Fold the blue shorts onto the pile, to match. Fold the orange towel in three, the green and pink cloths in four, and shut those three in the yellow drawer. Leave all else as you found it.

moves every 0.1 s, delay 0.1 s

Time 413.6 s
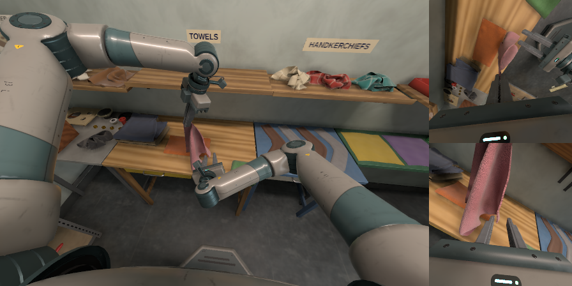C547 R497642366501542591595471512035e575594327 L473593368466594508547524415003e415517342

R501506517
R501503510
hold
hold
R501499499500500500465
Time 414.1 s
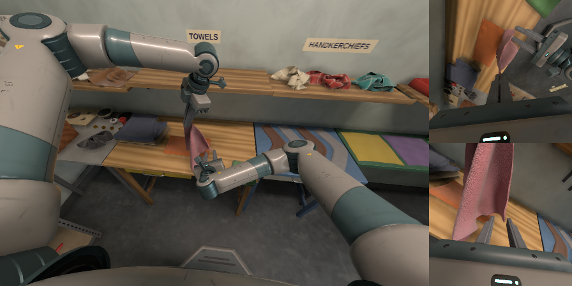C547 R497645372501542591595471512035e576594327 L473593368466594508547524415003e415517342

hold
hold
R500499499
hold
hold
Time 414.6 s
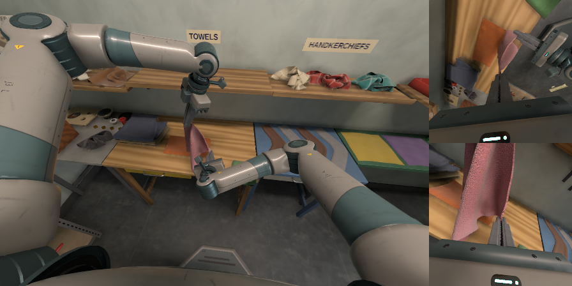C547 R497645372501542591595471512003e576594327 L473593368466594508547524415003e414517342

hold
hold
hold
hold
hold
